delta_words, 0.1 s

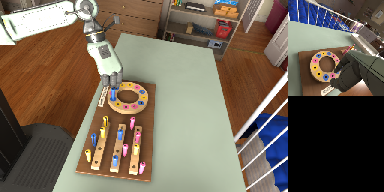R -58 503 570, 1 99 16, 55 13 -82, 10, tips 19 36 148, 21 77 150, 8 52 89, -14 48 80. Camera 582, 9 70 71, 99 -13 0

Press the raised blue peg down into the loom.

R down 3 tipaway 1 cw 1 tipright 1 open 1t500500500i500500500m500500500r500500500
